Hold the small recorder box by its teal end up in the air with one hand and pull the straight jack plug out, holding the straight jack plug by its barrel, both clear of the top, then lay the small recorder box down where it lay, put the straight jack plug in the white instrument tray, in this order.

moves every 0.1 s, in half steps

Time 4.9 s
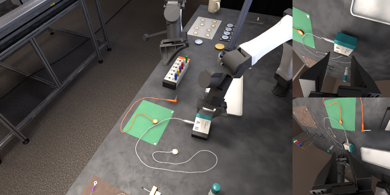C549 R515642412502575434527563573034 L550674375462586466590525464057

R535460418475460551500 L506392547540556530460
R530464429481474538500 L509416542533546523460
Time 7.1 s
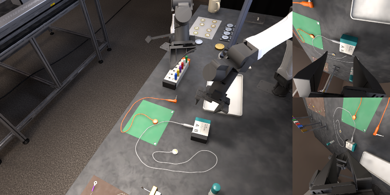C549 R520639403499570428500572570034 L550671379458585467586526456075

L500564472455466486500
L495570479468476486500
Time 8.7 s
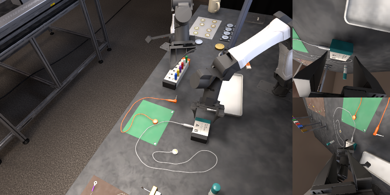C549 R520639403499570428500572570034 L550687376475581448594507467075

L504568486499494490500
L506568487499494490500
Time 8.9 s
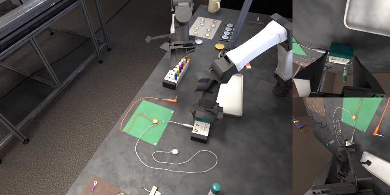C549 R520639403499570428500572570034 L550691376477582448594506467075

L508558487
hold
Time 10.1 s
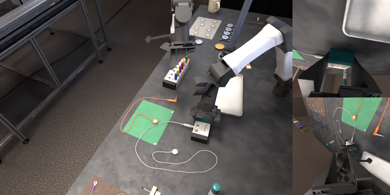C549 R520639403499570428500572570034 L550694375478583448594504467064

R520488472493504505500 L490388513520524519500
R525486467 L489370521529532524500
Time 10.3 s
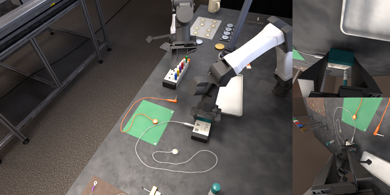C549 R521639403499570428499572570034 L551692376477585453593505464064

R525486467492504503500 L487360524532538531500
R525484465491506505500 L488364531536542533500
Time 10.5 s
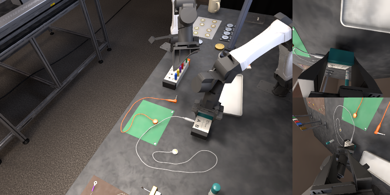C549 R523639401499570428498572570034 L550685377470587460591512459064

R525482465 L493372537540546534500
R527482465491504505500 L500378542542548532500
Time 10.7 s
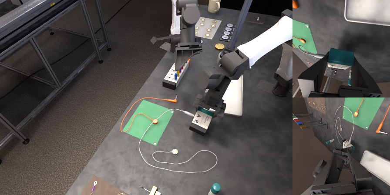C549 R525639400498569428497572569034 L550678378462588470586521454064

R527482467 L502378545544548532500
R525484467491504505500 L502382543546548530500
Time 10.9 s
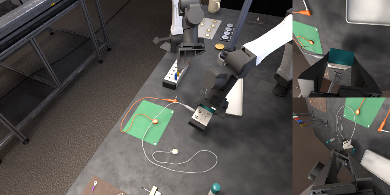C549 R528638399498569427496573569034 L551673380457588483581530449064

R527484467491504505500 L500388542546546530500
R529486468491502505500 L501388538546544530500
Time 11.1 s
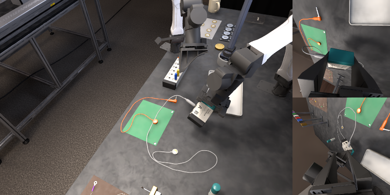C549 R529638397497568427496573568034 L551667381451587495575539446064

R529486468 L501394534542542530500
R524488469492502503500 L499412524533532525500
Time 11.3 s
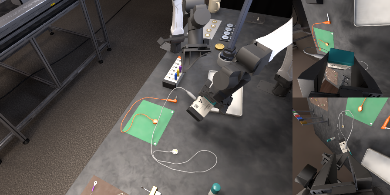C549 R532638396497568427494573568034 L551659382445583506567549444064

R518488472 L494436513526524520500
R513490478 L495464509
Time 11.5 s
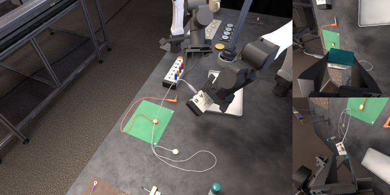C549 R533638395497567426493573567034 L551654382441580514561555443064

R507490481494504499500
hold
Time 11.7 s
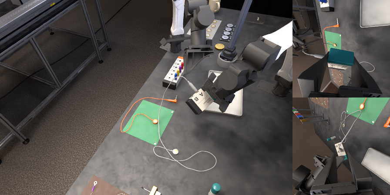C549 R534638395496567426493574567034 L551653383441579517560557444064

R504488482
hold
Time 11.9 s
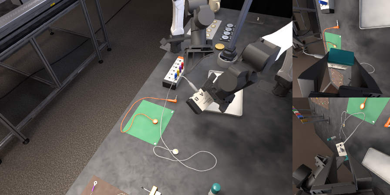C549 R534638395496567426493574567034 L552653383441579519559557444064

hold
hold
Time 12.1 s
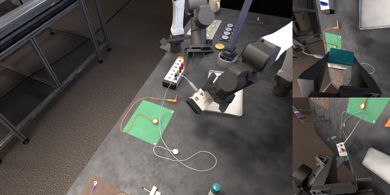C549 R534637395497567426493574567034 L552653383442579519559558444064

hold
hold
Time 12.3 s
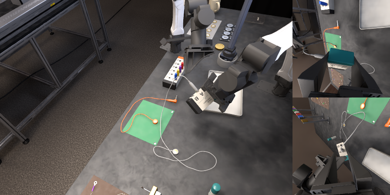C549 R534637395497567426494574567034 L552653383442579519559558444064

R507514479498504502500
R510534473499504504500
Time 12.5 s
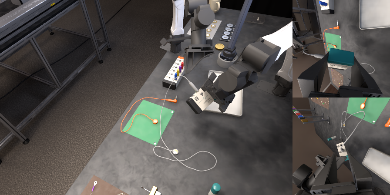C549 R534637395496567426494574567034 L552653383442579519559558444064

R518550460497506506500
R525560449495506507500
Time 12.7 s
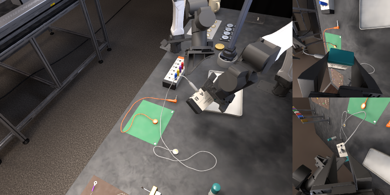C549 R534638393496567426493574567034 L552653383442579519559558444064

R526552443493506505500
R524538441491506505500
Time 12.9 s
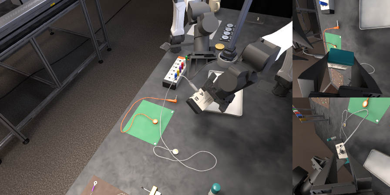C549 R536643390494566425492574567034 L552653383442579519559558444064

R515524450
R509512461
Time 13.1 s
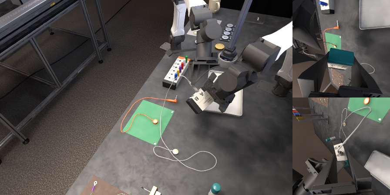C549 R538646387493566425491574567034 L552653383442579519559558444064

hold
R505496478492504499500
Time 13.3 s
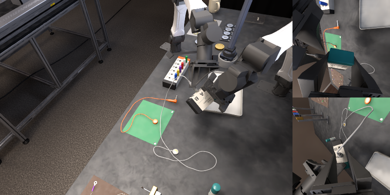C549 R538647385493566425491575566034 L552653383442579519559558444064

hold
R506496483
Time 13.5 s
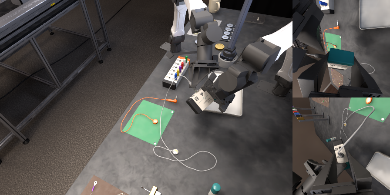C549 R538647385493565424491575565034 L552653383442579519559558444064

hold
hold
R506498485494504499466
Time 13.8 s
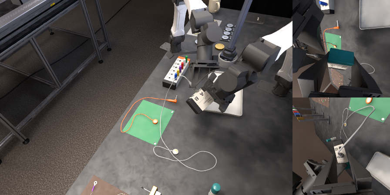C549 R538647385493565424491575566034 L552653383442579519559558444064

R506496485
hold
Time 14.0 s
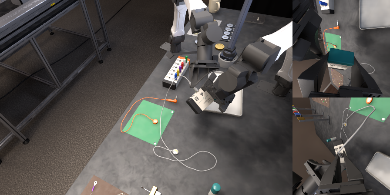C549 R538647385492565424491575565012 L552653383442579519559558444064

hold
R502492488 L494490499503504504500
R476464495488512502500 L512514487501498492500
R451436503483522508500 L535542477501492478500
R429422515482530512500 L553562465496488467500
R416412527482536516500 L571576451493484459500
R402408535481540518500 L583576437486480454500
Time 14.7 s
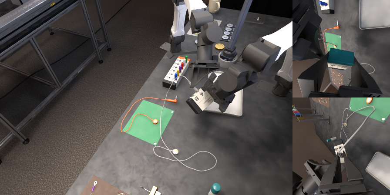C549 R537646385491565424492575565012 L552653383442579519560557444064

R389402544481544520500 L595576422478476451500
R372388551476552525500 L613588410474474442500
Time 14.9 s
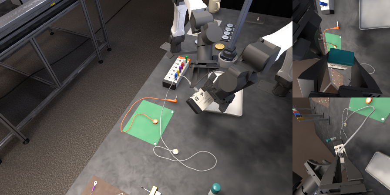C549 R536646385491565424492575566012 L552654383443580519560557444064

R355370559474558529500 L632600401471470431500
R342356565470564530500 L645608394472468426500
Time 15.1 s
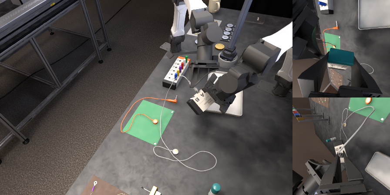C549 R536646385491565425492575566012 L553655382443580518561556444064

R333342570465568532500 L652612393470466421500
R335340571 L649606399
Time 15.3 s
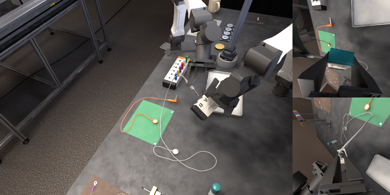C549 R528642388479562425494576564012 L560660375452587509571545446064

L606570446487482446500
hold
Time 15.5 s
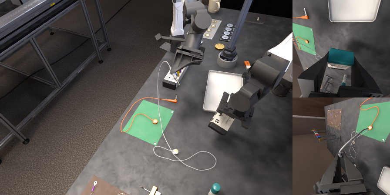C549 R516631392464553423498582558011 L570667369468595502582529451064

hold
L512512500499502490500
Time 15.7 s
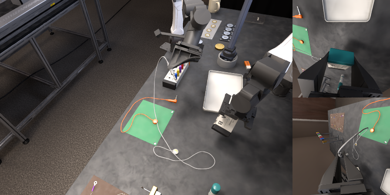C549 R516629393462552423498582557011 L572668368470595500583526451064

hold
hold
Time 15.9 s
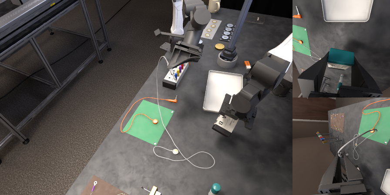C549 R515629393462552424498582557011 L572668368471596500583525451064

hold
hold
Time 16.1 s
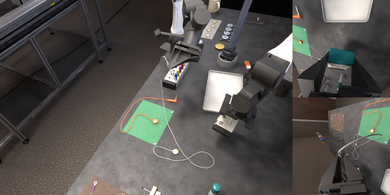C549 R515629393461552424498582557011 L572668368471596500583525451064

hold
hold
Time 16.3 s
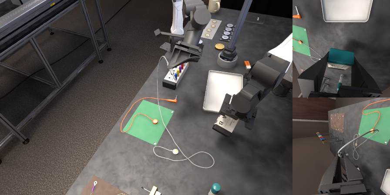C549 R515629393461552424498582557011 L572668368471596500584525451064

hold
hold
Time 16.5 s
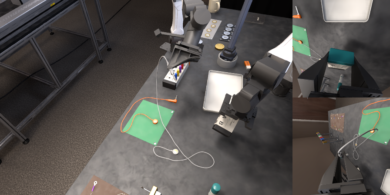C549 R515629393461552424498582557011 L573668368471596500584525451064

hold
hold
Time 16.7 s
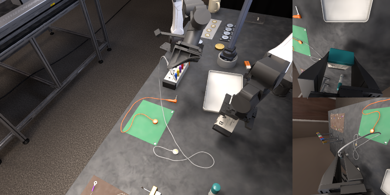C549 R515629393461552424498582557011 L573668368471596500584525451064

R501488506497498490500 L482502496491494505500
R503496506501492480500 L461496493482486514500
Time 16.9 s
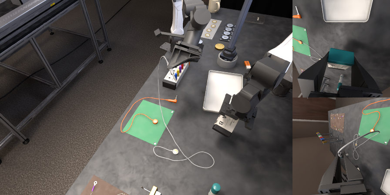C549 R515629393461552424498582557011 L572668368471596500584525451064

R496512514506490469500 L447508491470474514500
R485526524512492459500 L437520491460466511500
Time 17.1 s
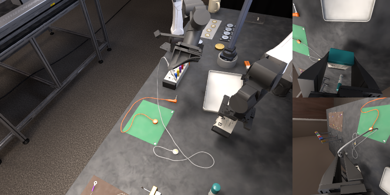C549 R515631393465555424501581558011 L571670368472596497585524453064

R476546531518496454500 L431530487453458508500
R481562534525496449500 L426540478447452507500
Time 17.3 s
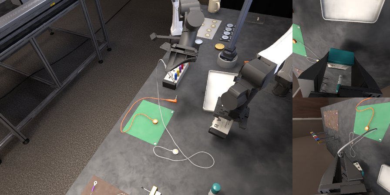C549 R512634395470560426507579561011 L567675370474596489588519456064

R497570534528496443500 L427542474442446508500
R514574532528494439500 L427538472442444508500
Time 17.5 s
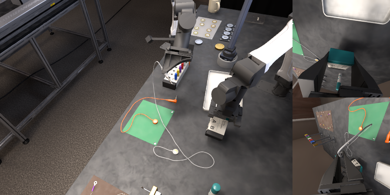C549 R510638397477567430515574566011 L563679371477594477592513462064

R530578530531496438500 L421528473444446513500
R545584526533496436500 L413524474446450515500
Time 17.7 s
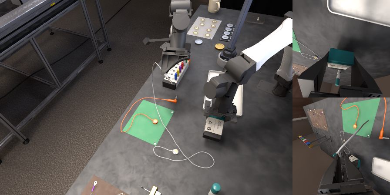C549 R510641399484571432521570568011 L560681372479592467594511468064

R566586523535496436500 L420536483454460512500
R582578519533496438500 L432546493463468507500
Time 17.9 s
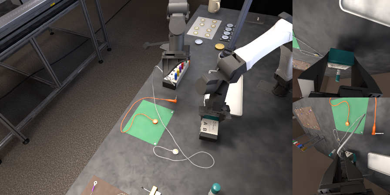C549 R513648400497579438530560574011 L554684372482587454597508477064

R587568516530496443500 L456552494471478504500
R583558513525498449500 L479554493480484499500
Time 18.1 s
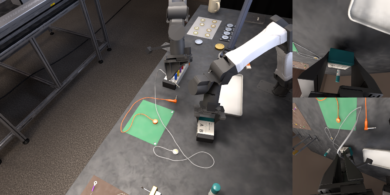C549 R518653401507582444536550579011 L551689374485585449598505481064

R567544509521498461500 L495552491488490498500
R552534505 L509552495493492495500
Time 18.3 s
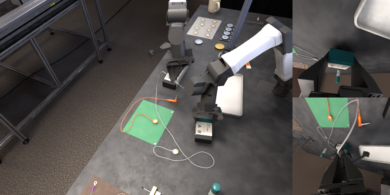C549 R522656402514584447539545580011 L550691374486583447598505482064

R538522501 L512548498497494494500
R529512498 L508534497497496496500
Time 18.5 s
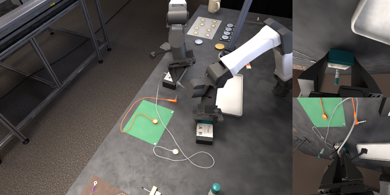C549 R524658403519585450542539582011 L551694374488583446599504484064

hold
R518508498505498493500
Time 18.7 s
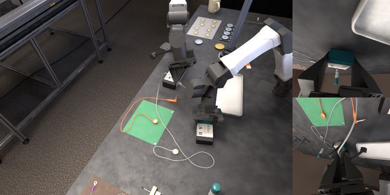C549 R525658403520584450542539582011 L551694374488583446599504484064

hold
L503526496496498497510
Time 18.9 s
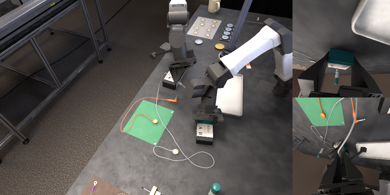C549 R525658403520584450542538582011 L551694374488583446599504484064

hold
hold
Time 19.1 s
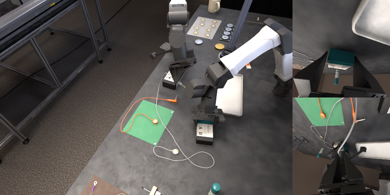C549 R525658403520584450542538582011 L551695374488583446599504484074

hold
L504518499
L504492501496498503500
L503460504495500509500
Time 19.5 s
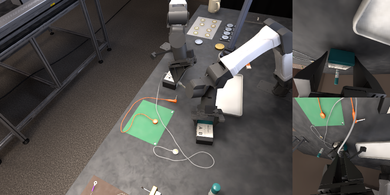C549 R525658403520584450542538582011 L551695374487583446599504484074

L509434505496504516500
R517510496 L516406500499508520500
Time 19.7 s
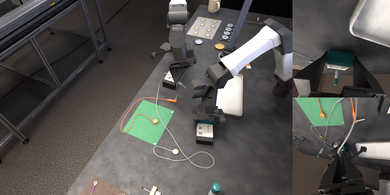C549 R525658403520584450542538582011 L552695374488583446599504484074

R529522492505500491500 L533392476499512522500
R548536488506500487500 L555396449500514516500
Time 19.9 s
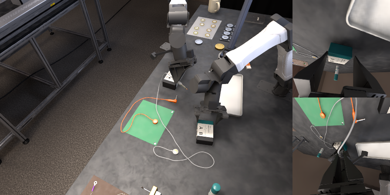C549 R526658403520584450542538582011 L553687374482582445598509482074

R579554486509500479500 L581418422501514508500
R607572484512498473500 L596436404502514500500
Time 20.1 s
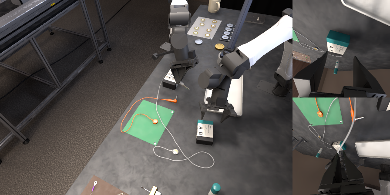C549 R529659402522584451543536583011 L558679368479581445597513482074

R627586483514498468500 L598438402
R637592484517500464500 L593432410502512500500
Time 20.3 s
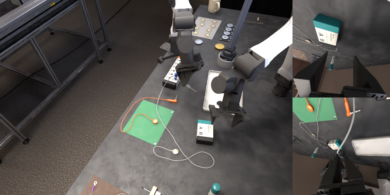C549 R537664402527585454543532584011 L566675359480581445598512482074

R642588483517502462500 L583432424502508502500
R642584483515502462500 L569436441499504504500
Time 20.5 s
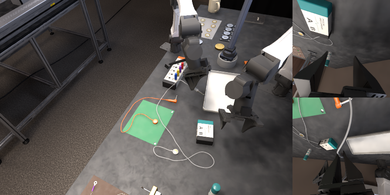C549 R546670401534584458545525586011 L573672351480581444598512483074

R642582483515502464500 L543448463
R639582486515500466500 L520458485
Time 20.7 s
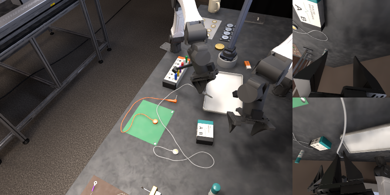C549 R555675400540583461546519587011 L578670347481581444598512484074

R635584490516500468500
R624582493516498470500
